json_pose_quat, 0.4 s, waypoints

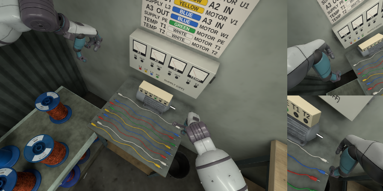R 744 -247 88, 0 1 -100, 100 -2 0, 33, tips 22 16 148, 25 85 135, 8 54 93. L 665 304 426, -1 0 -100, -100 3 2, 33, tips 23 -16 148, 25 -84 135, 8 -54 93. Base. Camera 336 -116 879, 49 20 -85, 49 -87 8
{"right": {"position": [0.744, -0.247, 0.088], "rotation": [0.003, -0.713, -0.701, -0.002], "gripper": 0.033, "thumb": [0.022, 0.016, 0.148], "index": [0.025, 0.085, 0.135], "middle": [0.008, 0.054, 0.093]}, "left": {"position": [0.665, 0.304, 0.426], "rotation": [0.005, 0.698, -0.716, -0.005], "gripper": 0.033, "thumb": [0.023, -0.016, 0.148], "index": [0.025, -0.084, 0.135], "middle": [0.008, -0.054, 0.093]}, "base": [0.000, 0.000, 0.000]}

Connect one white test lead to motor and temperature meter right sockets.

{"right": {"position": [0.751, -0.246, 0.073], "rotation": [0.000, -0.713, -0.701, -0.005], "gripper": 0.013, "thumb": [0.024, 0.033, 0.133], "index": [0.026, 0.078, 0.135]}, "left": {"position": [0.677, 0.275, 0.284], "rotation": [0.005, 0.695, -0.719, -0.003], "gripper": 0.013, "thumb": [0.024, -0.033, 0.133], "index": [0.027, -0.078, 0.135]}}
